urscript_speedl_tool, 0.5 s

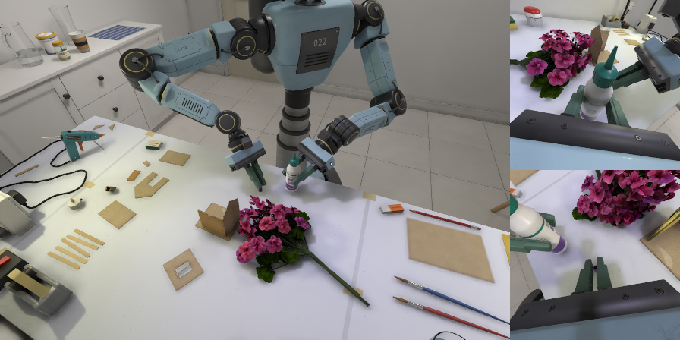R -1 580 532, 43 74 -51, -76 0 -64, 8. L 90 547 526, -77 44 -46, -52 -1 86, 37. Camera 616, -2 70 71, 100 3 0

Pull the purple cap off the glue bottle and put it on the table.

speedl(in_tool([0.001, 0.000, 0.001, 0.00, 0.00, 0.00]), a=5) # right
rq_move(175) # right
speedl(in_tool([0.000, 0.000, 0.000, 0.00, 0.00, 0.00]), a=5) # left
rq_move(182) # left
